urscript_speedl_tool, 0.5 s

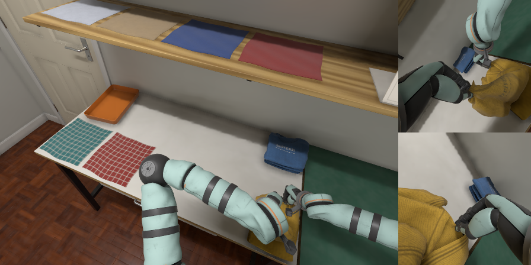R 383 762 346, -1 100 0, 0 0 100, 0, tips 13 32 103, 18 37 104, 3 36 105. L 236 600 240, 4 99 10, -59 10 -80, 0, tips 11 -35 104, 18 -43 106, 4 -39 104. Base. Camera 1641, 4 74 67, 100 -5 0

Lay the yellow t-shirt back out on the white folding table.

speedl(in_tool([-0.025, 0.065, -0.003, -0.14, -0.02, 0.03]), a=5) # right
rq_move(254) # right
set_thumb([0.000, 0.000, 0.000]) # right
set_index([0.000, 0.000, 0.000]) # right
set_middle([0.000, 0.000, 0.000]) # right
speedl(in_tool([0.004, 0.002, 0.024, 0.00, 0.00, 0.00]), a=5) # left
rq_move(255) # left
set_thumb([0.000, 0.000, 0.000]) # left
set_index([0.000, 0.000, 0.000]) # left
set_middle([0.000, 0.000, 0.000]) # left
set_base([0.000, 0.000, 0.000])
